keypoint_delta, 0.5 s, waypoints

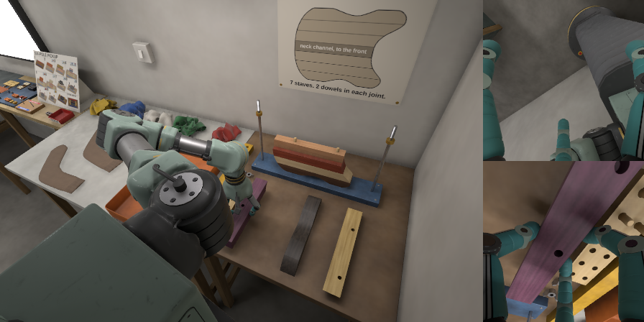R -80 726 515, 0 100 0, -88 0 48, 49, tips 0 -38 147, 24 17 145, -24 17 145. L -574 255 76, 0 100 0, 60 0 80, 142, tips 0 82 147, 71 -41 147, -71 -41 147. Base. Camera 787, -8 70 71, 99 11 0

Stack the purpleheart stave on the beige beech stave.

R570423503474499491524499508t500516496i498487497m502486498 L501500500499500500499500500 B500500500
